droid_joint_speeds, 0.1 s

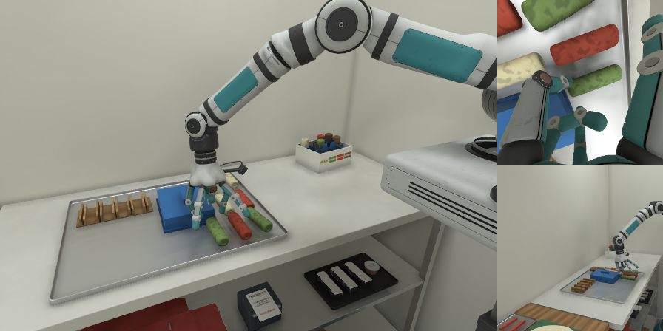R joints -45 63 67 8 57 -68, 489 475 919, -17 0 -98, -31 95 5, 106, tips 0 -33 147, 111 -36 130, 69 95 129, -19 26 147, 20 6 93. Torso joints 809. Base. Camera -224 679 1375, 84 -38 -39, -41 -91 0

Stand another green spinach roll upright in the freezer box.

[0.00, 0.14, -0.06, 0.01, -0.08, -0.01, 0.33, 0.000, 0.000, 0.000, 0.000, 0.000, 0.000, 0.000, 0.000, 0.000, 0.000, 0.000, 0.000, 0.000, 0.000, 0.000, 0.000, 0.000, 0.000, 0.00]
